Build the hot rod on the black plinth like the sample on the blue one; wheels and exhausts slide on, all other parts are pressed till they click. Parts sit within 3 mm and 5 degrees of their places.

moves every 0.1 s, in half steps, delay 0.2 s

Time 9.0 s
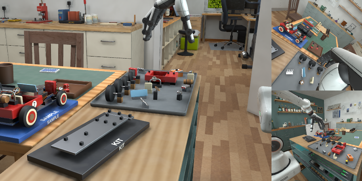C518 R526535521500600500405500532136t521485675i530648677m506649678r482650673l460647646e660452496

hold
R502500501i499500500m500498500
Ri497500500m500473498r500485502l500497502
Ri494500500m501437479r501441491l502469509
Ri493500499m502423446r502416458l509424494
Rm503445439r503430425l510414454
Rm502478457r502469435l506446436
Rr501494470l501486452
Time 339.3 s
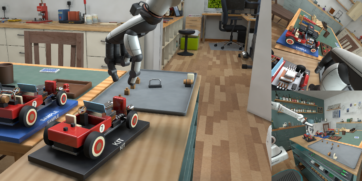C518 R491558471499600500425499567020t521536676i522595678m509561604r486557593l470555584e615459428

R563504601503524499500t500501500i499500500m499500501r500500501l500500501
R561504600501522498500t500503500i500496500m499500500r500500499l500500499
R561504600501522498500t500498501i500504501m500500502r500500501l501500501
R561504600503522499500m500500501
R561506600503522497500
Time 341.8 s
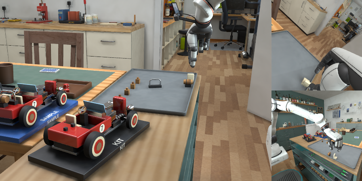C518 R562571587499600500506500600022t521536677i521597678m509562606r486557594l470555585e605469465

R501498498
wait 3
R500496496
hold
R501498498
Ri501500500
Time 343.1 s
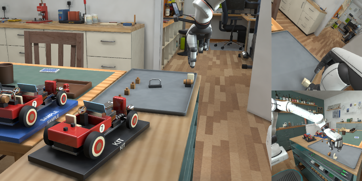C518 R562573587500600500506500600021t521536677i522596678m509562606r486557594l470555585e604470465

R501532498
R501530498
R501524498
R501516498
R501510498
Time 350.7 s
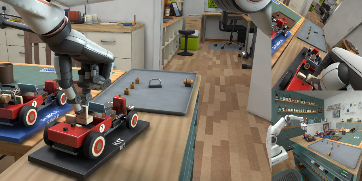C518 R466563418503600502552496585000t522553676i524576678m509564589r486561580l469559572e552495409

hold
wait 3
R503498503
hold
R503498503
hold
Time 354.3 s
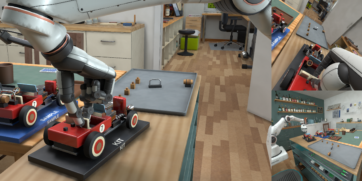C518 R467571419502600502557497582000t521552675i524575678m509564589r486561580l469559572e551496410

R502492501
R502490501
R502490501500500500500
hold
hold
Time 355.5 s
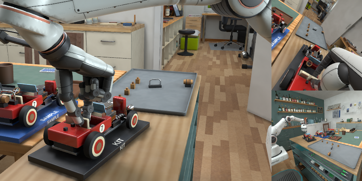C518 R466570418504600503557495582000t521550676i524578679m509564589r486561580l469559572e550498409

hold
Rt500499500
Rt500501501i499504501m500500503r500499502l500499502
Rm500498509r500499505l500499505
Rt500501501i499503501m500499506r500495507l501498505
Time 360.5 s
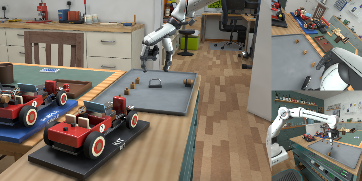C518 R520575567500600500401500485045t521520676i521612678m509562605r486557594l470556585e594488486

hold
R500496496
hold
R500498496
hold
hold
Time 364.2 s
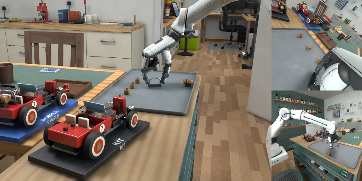C518 R519586567500600501401500485027t521532677i521601678m509562597r486557586l470557578e593489487

R501474496m500500496r499501496l500501497
R501486496
Rm500501497r500502498l500501498
hold
Rm500502498r500502499
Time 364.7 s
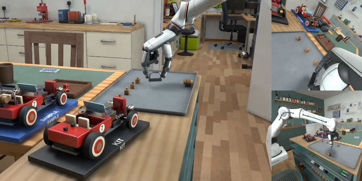C518 R520581567500600501401500485027t521533676i521601678m509562590r486558581l469559573e594488486

R499490493500502500500
R495480481m500501500r499502499
R486470460502504501500
R476468436500508500500
R468468414500510500500
R463470399500510500500
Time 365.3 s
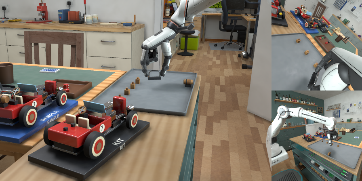C518 R517577561500600501401500488028t521533676i521601678m509564589r485561580l469559572e594481479

R462470392500512500500
R460470391500512500500
R459472393500512500500
R459472393499512502500
R460472391499512502500
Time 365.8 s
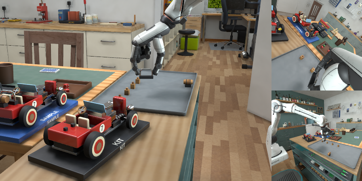C518 R506569533500600501400500499028t521533676i521601678m509564589r485561580l469559572e597468458

R462474392500512500500
R460474391500512500500
R459474393497512501500
R459476393497512501500
R460476391499512502500t500512498
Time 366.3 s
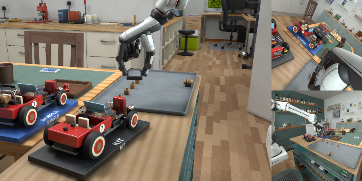C518 R495563504500600502401500511028t521533676i521601678m509564589r485561580l469559572e603462441

R460476391499512502500
R461478394497512501500
R460480391497512501500
R459480393499514502500
R460480391497514501500
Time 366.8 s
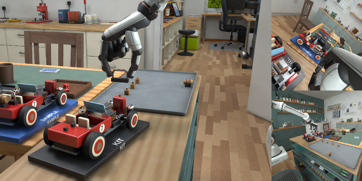C518 R483557475500600502403499523029t521532676i521601678m509564589r485561580l469559572e607460432

R461480394497512501500
R458486395499512502500
R459496393499512502500
R460502396497512501500
R460504396497512501500
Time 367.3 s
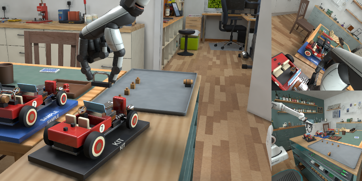C518 R472552448499600502406499533029t521532676i521601678m509564589r485561580l469559572e605460428

R466510409499512502500
R472520424499510502500
R480528447497506501500
R489534468
R496530483500502500500
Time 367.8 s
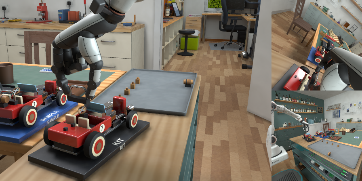C518 R462555421498600502410498544029t521532676i521601678m509564589r485561580l469559572e594463423

R500520494
R502508501
R503502503
hold
hold
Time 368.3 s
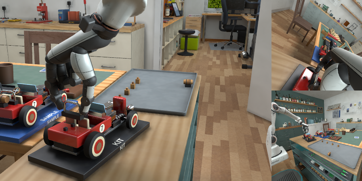C518 R460562416499600502411498546029t521532676i521601678m509564589r485561580l469559572e589465421

hold
hold
R503498503
hold
R503498503
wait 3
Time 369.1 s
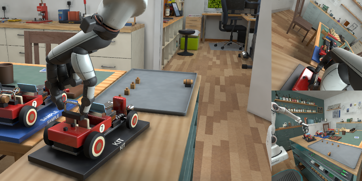C518 R460563417499600501411498545029t521532676i521601678m509564589r485561580l469559572e589465421

R502510501497502501500
R501520498497504501500
R503520499
R502512501
R501508503
R502506501
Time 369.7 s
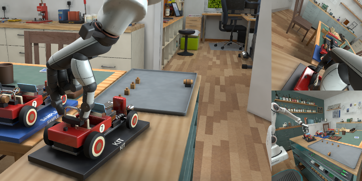C518 R460566416499600500412499547029t521532676i521601678m509564589r485561580l469559572e588465421

R502502501
hold
hold
hold
Rt500507499i501494499
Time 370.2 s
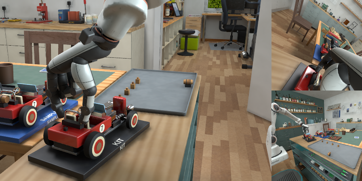C518 R460568416498600500412498547029t521532676i521601678m509564589r485561580l469559572e587466421

Rt500499500i500499500
Ri500501500
Rt500499500i500502500
Rt500499500i500502500
Rt500497500i500503500
Rt500493500i500506500m500498506r500497504l501498503
Rm500499508r501496505l501496505
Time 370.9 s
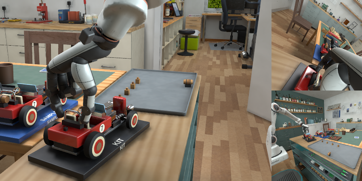C518 R460568416498600500412498547033t521529676i521604678m509564589r485561580l469559572e587466421

Rt501496500m500499508r500498509l501497507
Rm499500509r500499506
Rm499499508
Rr500500503l501500502
R504486501m500500503r500500503l501500502
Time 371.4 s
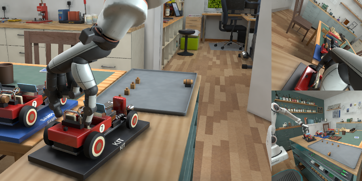C518 R460568416498600500412498547041t522523676i521609678m509562602r486557589l469556580e587466421

R504468501r500500503l501500502
R499456502r500500503l500500503
R493460506
R481474514
R462486526
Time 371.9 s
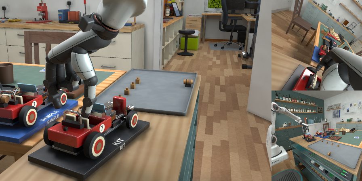C518 R459561417498600500412498547041t522523676i521609678m509562605r486557593l470555583e589465421

R459498527
R470504520
R485508509
R496516505
R501522503
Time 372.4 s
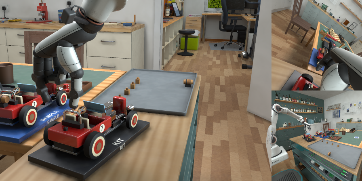C518 R451560422499600500412499547041t522523676i521609678m509562605r486557594l469555584e583468422

R504530501
R503538503t500502500
R505544504t501501501
R505540504
R505528504
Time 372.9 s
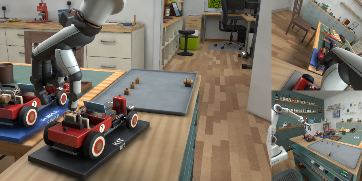C518 R450562421500600499412500547041t520523676i521609678m509562605r486557594l469555584e581469422

R505514504
R505498504t502500501
R508488501
R514484497
R527484487
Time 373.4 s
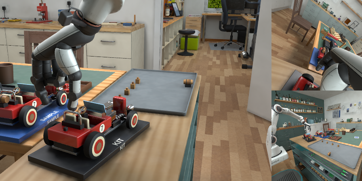C518 R451561422500600500412500547040t522524677i521609678m509562605r486557594l469555584e582468422

R544492477t499499500
R545506475
R530522484
R515536495
R507542499
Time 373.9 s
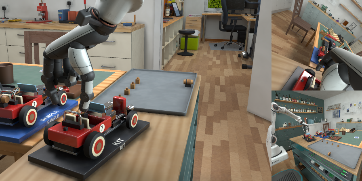C518 R459561417498600501412498547041t521523677i521609678m509562605r486557594l469555584e589465421

R502532501
R502514501
hold
hold
Rt500507500i500495500
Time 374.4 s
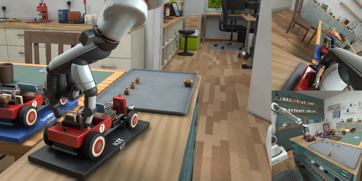C518 R460568416498600500412498547041t521523677i521609678m509562605r486557594l469555584e587466421

hold
Rt500507500i500495500
Rt500506500i500495500
Rt500505500i500495500
Rt500500499i500495500
Rt500504499i500497500
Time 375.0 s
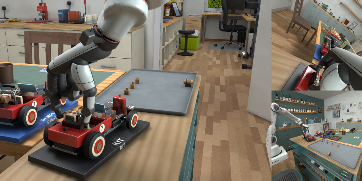C518 R460568416498600500412498547030t521531677i522603678m509562605r486557594l469555584e587466421

Rt501509498i501492498m500500497r500500497l501500498
Rt501515497i501488497m500500495r500500496l501501496
Rt501516497i501487497r500500496
R502496501m500500495r500500496l501501496
R502492501m500500496r500500496l501501497
R502490501m500500496r500501496l501501497
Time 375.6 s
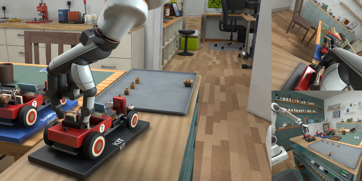C518 R460568416498600500412498547028t521533676i522601678m509562600r486557590l470556580e587466421

R501488503m500500496r500501496l500501497
Rt501514497m500500496r500501496l500501497
Rm500500496r500501496l500501497
Rm500501496r499501496l500501497
hold
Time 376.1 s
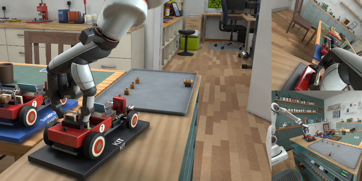C518 R460568416499600500412499547028t521532677i522601678m509562594r486558583l470558575e588466421

R502490501m500502498r499502498
Rt500507499i501494499m500500499r500501500
Rt500499500i501500500m500499501r501500501l500500501
Ri500501500
Rt500499500i500502500r500499501
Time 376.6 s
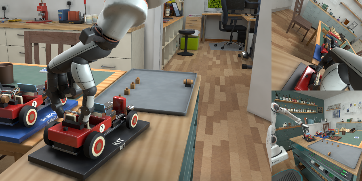C518 R460568416498600500412498547029t521532677i522601678m509563590r486560580l469559573e588466421

Rt500498500i499502500
Rt500498500i500503500
Rt500491500i500507500m500499506r500499503l501498503
Rt500493500i500506500m500500509r500499506l501498504
Rm500500509r500499505l502496505
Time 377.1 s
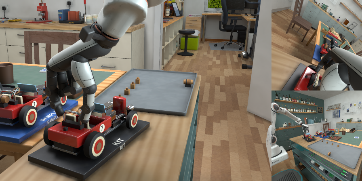C518 R460567416498600500412498547033t521529677i522605678m509562591r486559582l469559574e588465421

Rm500500508l501497505
Rr500500503l501498504
Rm500500503r500500503
Rm500500502r500500503l500500502
Rr500500503l500501502
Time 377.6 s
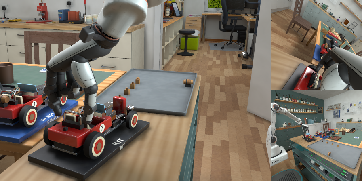C518 R460567416498600500412498547042t522522677i522610678m509561604r486557589l470554582e588466421

Rr500500503
Rr499500503l500501502
R502490501
R502476501r500500501
R502462501t500506500i500496500
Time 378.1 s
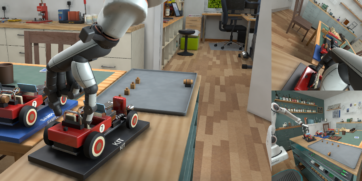C518 R460567416498600500412498547042t522522677i522610678m509561606r486557594l469555584e588465421

R504452501
R508456507t500502500i500499500
R512470518500498500500t500505499i500495500m500500498r500500499l501500499
R524482538t500501500i500498500m500501500r499500500l501500500
R538488561500496500500t500505500i500496500m500500499r500500499l500500499
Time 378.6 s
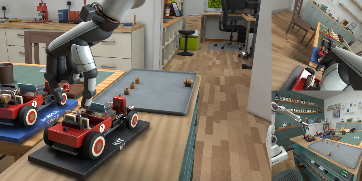C518 R461557418498600501412498547035t522527677i522606678m509561605r486557594l470555584e592464422

R551488581500494500500t500499500i500501500m500500501r500500501l500500501
R561490596498492499500m500500501
R565496602498492499500
R565502602500494500500
R566506604501494498500
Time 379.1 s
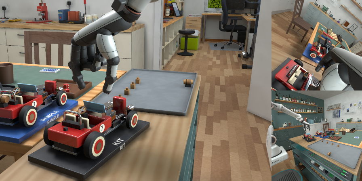C518 R474555440498600500409498541034t522528676i522605678m509562605r486557594l470555585e607460427

R566506604501492498500
R565506602501492498500
R566508604503492499500
R564508603503492499500
R565510602501492498500
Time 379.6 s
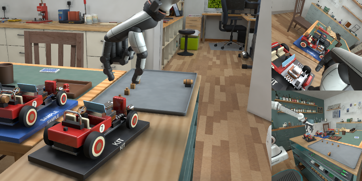C518 R492557468498600499406498534034t522528676i522605678m509562606r486557594l470555585e618459428

R565510602501492498500
R563512601503492499500
R564512603503492499500
R564512603501492498500
R564512603501492498500
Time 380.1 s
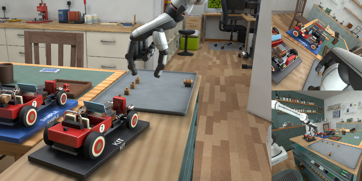C518 R508560493498600499404498528034t522528676i522605678m509562606r486557594l470555585e618459429

R565514602503492499500
R566514604503492499500
R565514602501492498500
R561516600501494496500
R564516603503494497500
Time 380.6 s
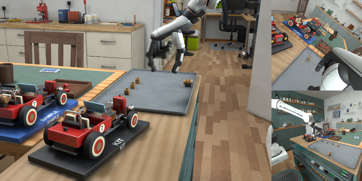C518 R527563524498600499402498520034t522528676i522605678m509562606r486557594l470555585e612461442

R565516602501492498500
R565516602501492498500
R563518601501492498500
R562516598503494499500
R557518590503494499500
